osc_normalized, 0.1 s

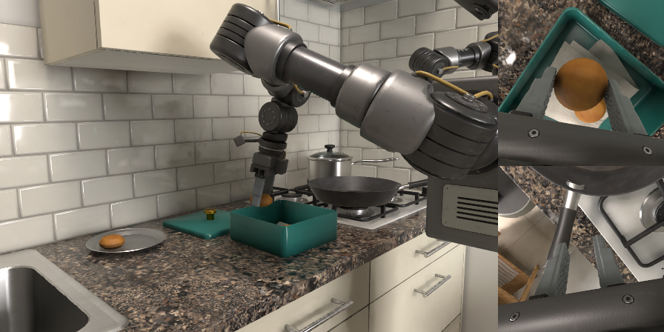R 410 -336 176, 0 0 -100, 92 -39 0, 28. L 551 174 108, 21 10 -97, 42 -91 0, 55. Camera -179 844 324, 75 -65 -13, -66 -75 -2

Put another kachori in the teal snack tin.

[0.000, 0.000, 0.000, 0.000, 0.000, 0.000, 0.49, 0.008, -0.015, -0.005, 0.000, 0.000, 0.000, 0.02]
